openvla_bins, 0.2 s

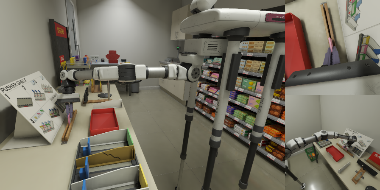R -399 114 853, 9 99 -10, -97 6 -25, 3. Base. Camera 404, 3 -95 -30

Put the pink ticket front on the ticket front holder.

128 128 128 128 128 128 0 128 128 128
